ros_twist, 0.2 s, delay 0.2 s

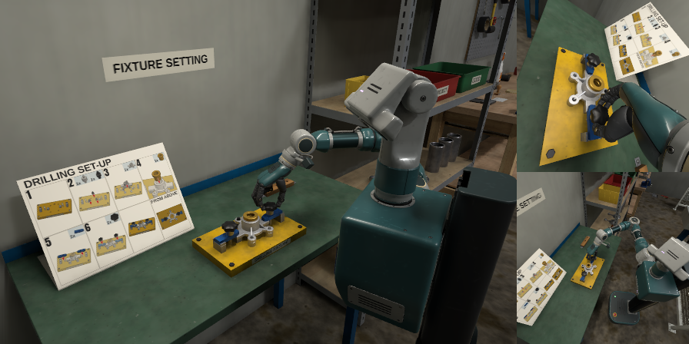R 447 -227 98, -1 0 -100, 70 71 0, 37, tips 15 22 124, 24 73 126, 6 73 125, -9 41 58, -21 40 52. Base. Camera -58 656 678, 48 -77 -42, -85 -53 0

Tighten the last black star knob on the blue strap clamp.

twist: {linear: {x: 0.001, y: 0.002, z: -0.001}, angular: {x: 0.01, y: 0.00, z: -1.61}}
gripper: {position: 0.022}
thumb: {thumb_x: 0.000, thumb_y: 0.000, thumb_z: 0.000}
index: {index_x: 0.000, index_y: 0.000, index_z: 0.000}
middle: {middle_x: 0.000, middle_y: 0.000, middle_z: 0.000}
ring: {ring_x: 0.000, ring_y: 0.000, ring_z: 0.000}
little: {little_x: 0.000, little_y: 0.000, little_z: 0.000}
cmd_vel: {linear: {x: 0.000, y: 0.000}, angular: {z: 0.00}}
